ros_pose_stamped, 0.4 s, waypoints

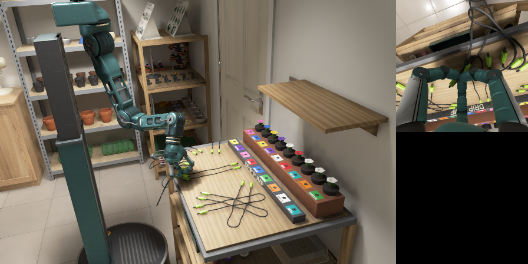R 328 -328 53, 23 1 -97, 74 65 18, 3, tips 0 -14 137, 3 2 137, -9 5 136. Base. Camera 75 -1482 808, 25 87 -43, 95 -30 -5
pose: {position: {x: 0.3275, y: -0.3282, z: 0.0529}, orientation: {x: 0.416, y: 0.902, z: 0.052, w: 0.106}}
gripper: {position: 0.0027}
thumb: {thumb_x: 0.0000, thumb_y: -0.0141, thumb_z: 0.1371}
index: {index_x: 0.0034, index_y: 0.0020, index_z: 0.1366}
middle: {middle_x: -0.0095, middle_y: 0.0055, middle_z: 0.1365}
base: {forward: 0.0000, left: 0.0000, turn_left: 0.000}

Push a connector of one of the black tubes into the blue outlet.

pose: {position: {x: 0.3276, y: -0.3285, z: 0.0544}, orientation: {x: 0.416, y: 0.902, z: 0.053, w: 0.105}}
gripper: {position: 0.0000}
thumb: {thumb_x: 0.0000, thumb_y: -0.0071, thumb_z: 0.1321}
index: {index_x: -0.0046, index_y: -0.0030, index_z: 0.1296}
middle: {middle_x: -0.0005, middle_y: 0.0005, middle_z: 0.1305}
